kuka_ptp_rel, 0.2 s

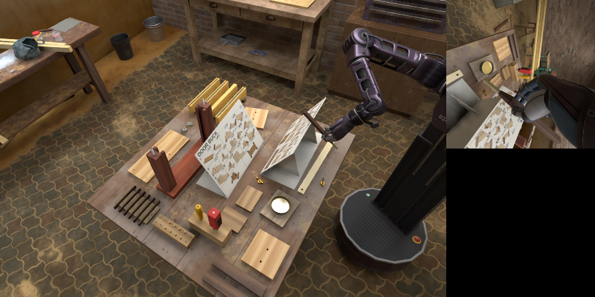R joints 120 48 -127 126 50 -79 45, 495 -233 383, 15 -67 -73, 92 36 -15, 9, tips 13 29 104, 20 51 105, 5 51 105, -8 35 48, -16 30 49. Torso joints 809. Base. Camera 1166 246 1232, -27 -58 -77, -86 50 -8

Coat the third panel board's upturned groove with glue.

PTP_REL {A1 -0.05, A2 -0.02, A3 -0.01, A4 -0.12, A5 0.00, A6 0.08, A7 -0.06}
GRIP(0.0)
SET_base({forward -45.2, left -27.0, turn_left 2.36})
